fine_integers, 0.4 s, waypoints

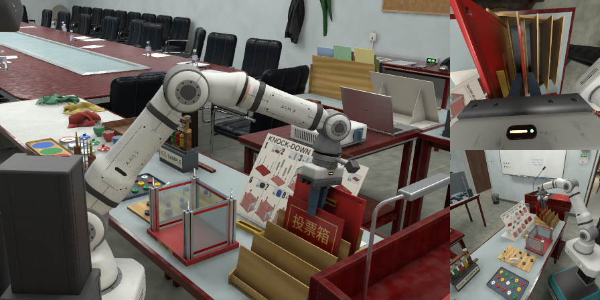R 154 -564 216, -11 14 -99, -63 76 17, 15. Base. Camera -964 -350 755, 95 1 -32, 2 -100 2
15428,-56388,21600,10479,-28936,-2541,1474,0,0,0

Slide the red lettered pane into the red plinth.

15424,-56389,21580,10481,-28936,-2537,19,12,-2,-2
